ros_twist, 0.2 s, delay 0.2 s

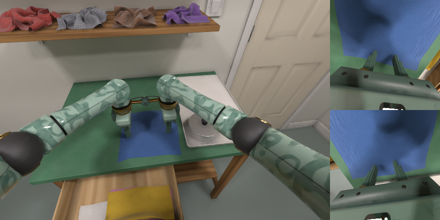R 571 -81 851, -1 1 -100, 100 0 -1, 44. L 573 85 850, 0 -1 -100, -100 -1 0, 44. Base. Head -8 45. Camera 148 -11 1373, 70 -10 -71, -14 -99 0

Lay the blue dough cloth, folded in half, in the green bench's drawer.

right_twist: {linear: {x: -0.001, y: 0.002, z: -0.022}, angular: {x: 0.00, y: 0.00, z: 0.00}}
right_gripper: {position: 0.040}
left_twist: {linear: {x: -0.001, y: 0.002, z: -0.017}, angular: {x: -0.02, y: 0.00, z: 0.00}}
left_gripper: {position: 0.041}
cmd_vel: {linear: {x: 0.000, y: 0.000}, angular: {z: 0.00}}
head: {pan: 0.00, tilt: 0.00}
